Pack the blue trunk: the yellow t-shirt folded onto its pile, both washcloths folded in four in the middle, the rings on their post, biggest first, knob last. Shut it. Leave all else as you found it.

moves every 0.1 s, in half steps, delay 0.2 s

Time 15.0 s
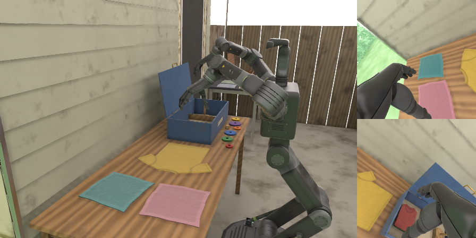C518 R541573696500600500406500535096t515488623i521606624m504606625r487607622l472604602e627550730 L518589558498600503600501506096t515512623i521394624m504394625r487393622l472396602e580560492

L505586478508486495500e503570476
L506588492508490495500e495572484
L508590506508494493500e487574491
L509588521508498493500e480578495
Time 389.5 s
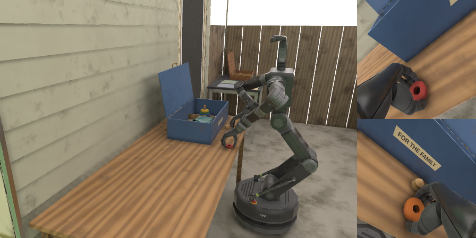C518 R622694782500600500406500535058t515513624i521585625m504586625r488582621l473584609e637626849 L589694694500600500594500465045t515483624i521423625m504422625r487429621l472426609e638596631

Rt501515497i499488499m500493499r500498500l500498500
Rt501515498 Lt500487498i500508499
hold
hold
R500490502
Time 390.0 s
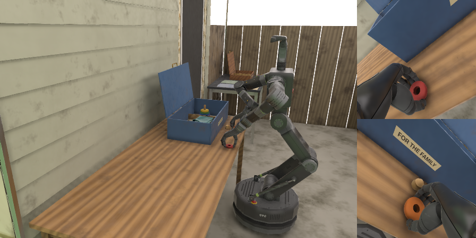C518 R622694782500600500406500535055t515515624i521584625m504585625r488580622l473582609e637626849 L589694694500600500594500465045t515483624i521423625m504422625r487429621l472426609e638596631

R500478502498500498500
R498460502
R498448504498500496500e491468509
R494434504498500494500e489458513
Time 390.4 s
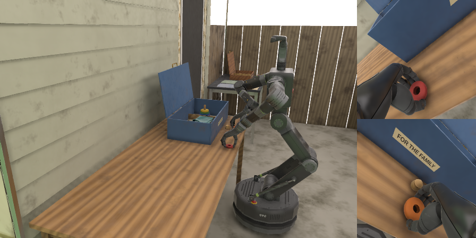C518 R622692782500600500406500535055t515515624i521584625m504585625r488580622l473582609e637625850 L589694694500600500594500465045t515483624i521424625m504422625r487429621l472426609e638596631

R492426507496500492500e493452518
R487424511497500490500t500515498i500490500m501495500
R481424517497500490500
R477426519497500488500
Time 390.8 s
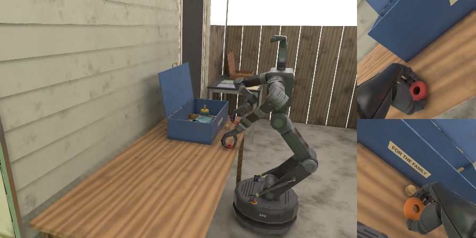C518 R621680783504600498407504535055t515515624i521584625m504585625r488580622l473582609e636618853 L589694694500600500594500465045t515483624i521424625m504422625r487429621l472426609e638595631

R475424522495500488500e508446533
R474424524495500490500t501516498m500494499e510442531
R472424526496500492500
R470428530496500492500
